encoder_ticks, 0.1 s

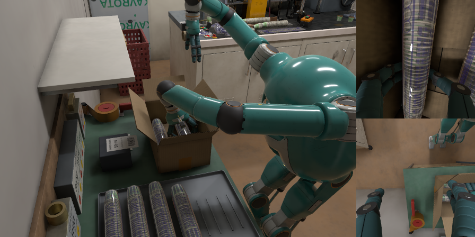R joints 134 108 -75 113 119 -114 -50, 354 -383 283, 0 -2 -100, 0 100 -2, 126, tips 0 -75 146, 12 74 147, -12 74 147. L joints 117 15 -83 59 -67 91 68, 454 -112 34, -31 1 -95, 95 0 -31, 47, tips 0 32 146, 12 -32 147, -12 -32 147. Torso joints 410. Base. Camera 700 753 727, -20 -81 -56, -97 24 0
3569,3272,1193,3333,3406,748,1482,126,0,-75,146,12,74,147,-12,74,147,3382,2221,1104,2725,1289,3082,2820,47,0,32,146,12,-32,147,-12,-32,147,410,0,0,2048

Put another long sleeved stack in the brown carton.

3569,3272,1193,3333,3406,748,1482,126,0,-75,146,12,74,147,-12,74,147,3382,2221,1104,2725,1289,3082,2820,52,0,35,146,12,-35,147,-12,-35,147,410,0,0,2048
